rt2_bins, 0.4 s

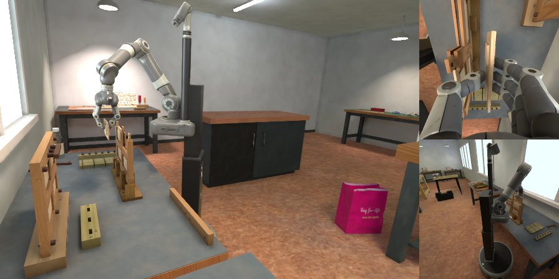R 316 402 334, 6 3 -100, 85 53 7, 9, tips 0 -17 176, 30 15 178, 0 15 178, -30 15 178. Base. Camera -308 1630 567, 6 -97 -22, -100 -7 5

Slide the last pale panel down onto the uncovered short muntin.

0 70 161 163 128 128 128 255 128 128 128 128 128 128 128 127 127 128 128 128 128 128 128
